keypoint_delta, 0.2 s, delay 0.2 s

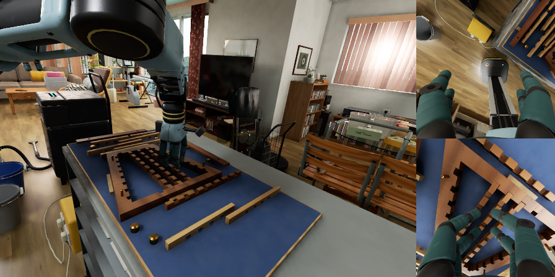R -81 292 561, 1 99 10, -21 10 -97, 16, tips 19 -16 131, 19 16 131, -19 16 131, -19 -16 131. L -645 65 741, 0 100 0, 97 0 -25, 112, tips 19 66 131, 19 -66 131, -19 -66 131, -19 66 131. Base. Camera 372, 3 35 94, 100 -8 0

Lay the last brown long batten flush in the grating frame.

R552501481478495512502499521i500500500m500500500r500500500 L500500500500500501500500501 B500500500
